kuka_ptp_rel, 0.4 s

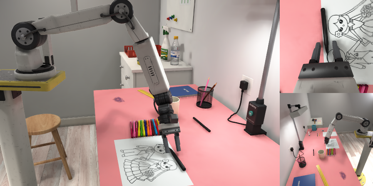R joints -6 71 88 107 -36 143, 602 -54 23, 19 -54 -82, -94 -33 0, 32. Camera 529 -781 502, -6 94 -35, 100 7 1

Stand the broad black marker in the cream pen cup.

PTP_REL {A1 0.02, A2 1.37, A3 -0.95, A4 -0.57, A5 0.13, A6 0.68}
